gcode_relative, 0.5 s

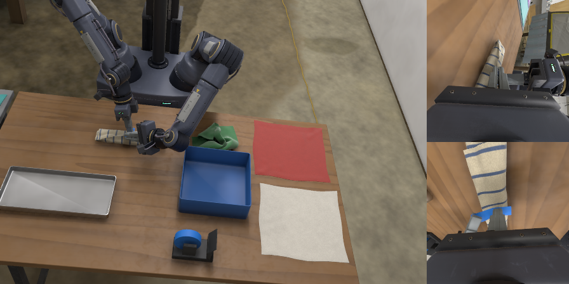R 389 -55 42, 21 21 -96, -98 2 -21, 0. L 436 -51 59, -43 -76 -48, -48 -26 84, 2. Base. Camera 1541 139 1248, -68 7 -73, -3 99 12

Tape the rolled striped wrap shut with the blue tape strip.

T2 G91 G1 X0.6 Y0.0 Z0.2 A0.1 B0.1 C0.0 S16.5
